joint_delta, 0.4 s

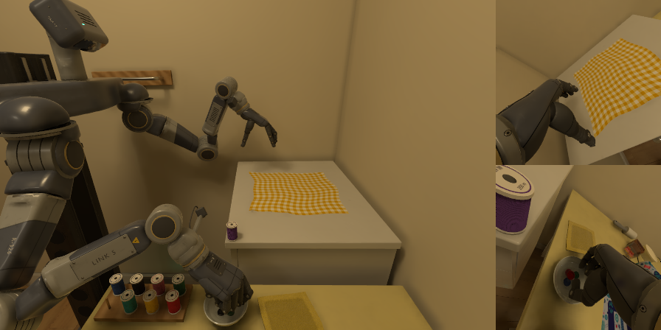R joints 82 44 -89 114 24 -78 36, 456 -301 29, 0 0 -100, 97 -23 0, 13, tips 18 27 107, 17 67 108, 6 43 73, -10 40 64, -22 40 58. L joints 22 61 -28 100 26 -115 21, 535 197 242, 0 0 -100, -100 0 0, 96, tips 15 12 123, 21 -106 124, 4 -106 125, -13 -107 122, -28 -104 102. Torso joints 480. Camera 518 -667 516, -3 92 -39, 100 2 -2

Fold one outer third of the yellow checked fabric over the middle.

R458549566529555438517499t500499500i500499500m500500501r500500502l500500500 L500501500500500499500500
